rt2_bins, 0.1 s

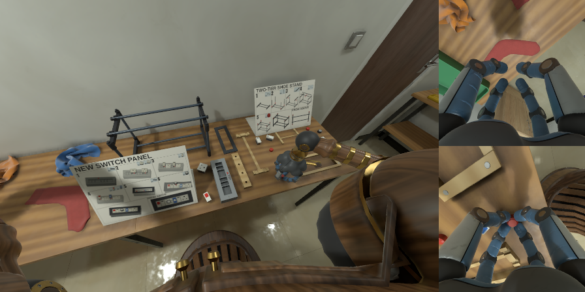R 388 -430 818, 0 0 -100, -34 94 0, 17, tips 0 -17 178, 19 0 178, 0 19 178, -17 0 178. L 455 949 1149, 0 0 -100, 0 -100 0, 30, tips 0 25 179, 25 0 179, 0 -25 179, -25 0 179. Base. Head -13 51. Camera 108 -16 1531, 61 -14 -78, -23 -97 0

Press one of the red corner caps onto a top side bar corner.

0 128 128 128 128 128 128 252 128 128 128 129 128 128 128 128 128 128 128 128 128 128 128 128 128 128 216 128 128 128 128 128 128 128 128 128 128 128 128 128 128 128 128 128
